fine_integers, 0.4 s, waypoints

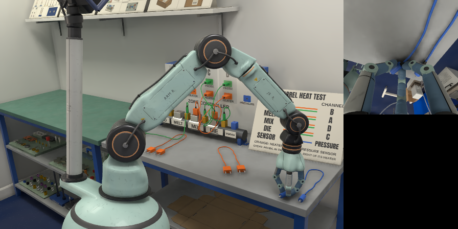R 334 -367 817, -7 1 -100, -17 -99 0, 9, tips 0 -17 146, 8 7 144, -7 7 143. Base. Camera -674 -780 1443, 70 64 -30, 66 -75 -7
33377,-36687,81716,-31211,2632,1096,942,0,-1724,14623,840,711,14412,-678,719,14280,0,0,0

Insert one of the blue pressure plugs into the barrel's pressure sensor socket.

33357,-36677,83380,-31237,2642,1094,0,0,-424,14023,-60,-89,13812,-78,19,13880,26,3,-2
